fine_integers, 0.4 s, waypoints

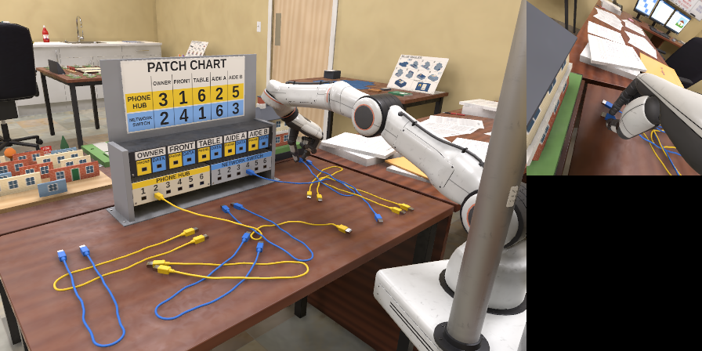R 843 122 39, 20 1 -98, 8 -100 1, 1, tips 20 50 176, 23 80 177, 9 65 88, -14 61 79, -31 60 71. Base. Camera -505 655 508, 90 -26 -36, -27 -96 2
84274,12248,3934,-31232,-1321,-3091,64,1975,5044,17614,2346,8020,17743,943,6456,8799,-1435,6112,7872,-3140,5992,7139,0,0,0

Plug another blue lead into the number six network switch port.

84082,12250,4359,-31233,-1322,-3093,0,2367,6748,17111,2585,6378,17124,938,6467,8798,-1461,6134,7865,-3082,5982,7181,-1,8,-2
